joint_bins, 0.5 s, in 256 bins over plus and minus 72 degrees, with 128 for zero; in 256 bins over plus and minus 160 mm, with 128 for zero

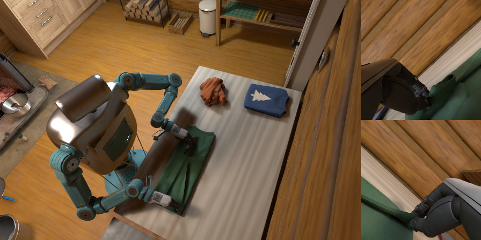R joints 21 25 -31 122 -20 -58 46, 568 -172 41, 59 0 -81, 81 0 59, 0, tips 15 35 124, 22 50 126, 8 50 125. L joints 55 48 -78 138 -16 -87 82, 490 159 61, 53 0 -85, -85 0 -53, 0, tips 14 -38 125, 22 -50 126, 5 -50 125. Torso joints 221. Base. Camera 825 -354 1223, -32 45 -83, 89 43 -11

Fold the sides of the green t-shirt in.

127 128 128 128 125 130 129 0 128 128 128 128 128 128 128 128 128 127 128 125 128 123 128 131 0 128 128 128 128 128 128 128 128 128 128 128 128 128
